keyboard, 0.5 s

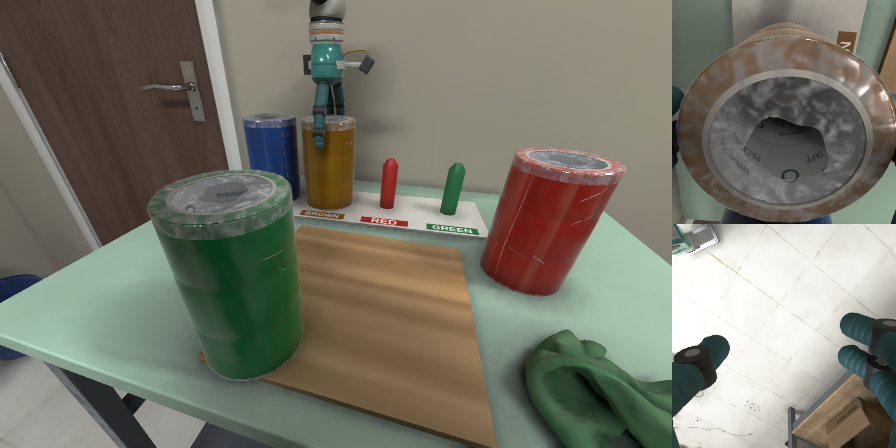R 438 8 -129, 0 100 0, 93 0 37, 70, tips 0 -44 146, 12 43 146, -12 43 147. L -15 112 555, 1 100 -1, -21 -1 -98, 122, tips 0 70 146, 12 -69 147, -12 -69 147. Base. Head 46 30. Camera 265, 0 50 87, 100 0 0

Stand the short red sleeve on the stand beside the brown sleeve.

R> x1 L> d10 r49 s9 q1 l1 z4 thumb 0 5 0 index 0 -4 0 middle 0 -5 0
